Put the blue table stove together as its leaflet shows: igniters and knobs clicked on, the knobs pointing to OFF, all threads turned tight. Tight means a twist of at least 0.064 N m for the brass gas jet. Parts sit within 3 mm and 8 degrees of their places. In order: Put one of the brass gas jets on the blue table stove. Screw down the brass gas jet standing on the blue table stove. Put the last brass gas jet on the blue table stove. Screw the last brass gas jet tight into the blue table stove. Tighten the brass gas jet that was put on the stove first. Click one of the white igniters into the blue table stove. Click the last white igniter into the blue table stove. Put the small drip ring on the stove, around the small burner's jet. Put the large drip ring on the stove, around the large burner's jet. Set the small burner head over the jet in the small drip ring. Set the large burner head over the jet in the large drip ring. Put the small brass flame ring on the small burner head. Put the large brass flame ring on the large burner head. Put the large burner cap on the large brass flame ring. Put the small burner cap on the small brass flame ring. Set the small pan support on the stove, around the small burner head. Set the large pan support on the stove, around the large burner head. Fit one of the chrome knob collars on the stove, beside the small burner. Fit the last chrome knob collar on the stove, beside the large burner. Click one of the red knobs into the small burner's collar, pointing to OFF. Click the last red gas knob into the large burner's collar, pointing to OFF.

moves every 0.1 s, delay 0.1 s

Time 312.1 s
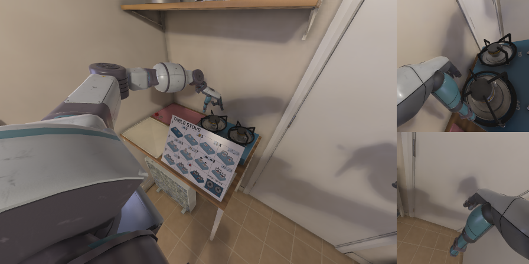C542 R661610291500600500570500571119t521486652i530630654m506630654e647555155 L524626449504600501401504485078t522510653i522376655m509447596e416548373 E545542

hold
Lm500499498
L500500499500498501500t500493501i500502500
L500500495500491501500t500494502e493492498
L501500492500485501500t500489503i500507502m500500498
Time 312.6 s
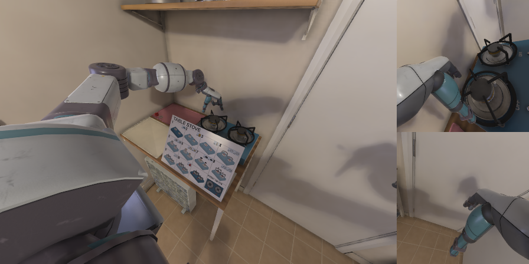C542 R661610291500600500570500571119t521486652i530630654m506630654e647555155 L524626448503600501402503481075t521509653i522382656m509446593e415547373 E545542

L500500490500482500500t500497500i500496499m500500499
L500500490500482500500t500497500i500497499
L500501491500482501500t500490501i500508501m500500498
L501501493500482501500t500503499i500497499m500500499
L501501493499482500500t500503499i500496499m500500501
